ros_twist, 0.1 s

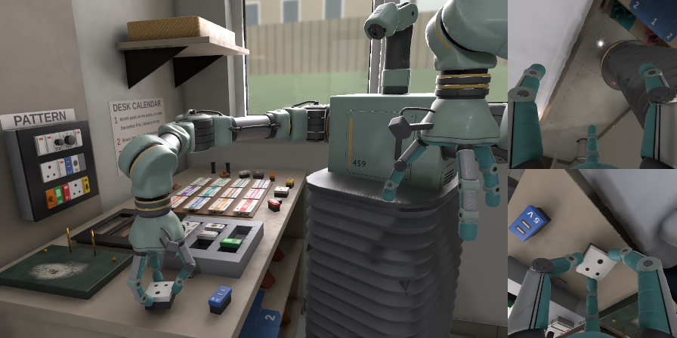R 605 -165 42, 0 0 -100, 71 -70 0, 45, tips 0 -24 146, 31 17 146, -28 16 146. L 360 221 227, 0 0 -100, 0 -100 0, 142, tips 0 82 147, 71 -41 147, -71 -41 147. Base. Camera 860 338 398, -68 -69 -24, -70 71 -3

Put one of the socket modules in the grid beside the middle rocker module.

right_twist: {linear: {x: -0.097, y: -0.054, z: 0.145}, angular: {x: 0.00, y: 0.01, z: -1.20}}
right_gripper: {position: 0.030}
right_thumb: {thumb_x: 0.000, thumb_y: 0.000, thumb_z: 0.000}
right_index: {index_x: 0.000, index_y: 0.000, index_z: 0.000}
right_middle: {middle_x: 0.000, middle_y: 0.000, middle_z: 0.000}
left_twist: {linear: {x: 0.000, y: 0.000, z: 0.000}, angular: {x: 0.00, y: 0.00, z: 0.00}}
left_gripper: {position: 0.142}
left_thumb: {thumb_x: 0.000, thumb_y: 0.000, thumb_z: 0.000}
left_index: {index_x: 0.000, index_y: 0.000, index_z: 0.000}
left_middle: {middle_x: 0.000, middle_y: 0.000, middle_z: 0.000}
cmd_vel: {linear: {x: 0.000, y: 0.000}, angular: {z: 0.00}}
